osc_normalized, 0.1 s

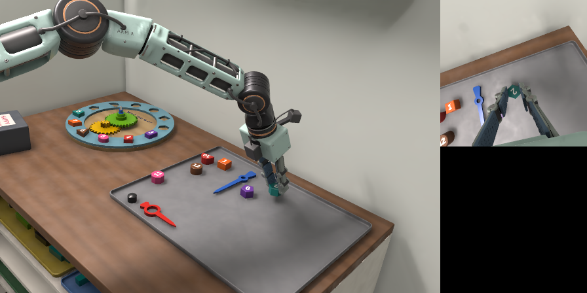R 731 -323 58, 42 -8 -91, -19 -98 0, 29. Base. Camera -129 -754 639, 72 51 -46, 61 -79 8

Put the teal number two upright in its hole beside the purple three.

[-0.063, 0.078, 0.039, 0.005, -0.001, 0.169, 1.00, 0.000, 0.000, 0.000]
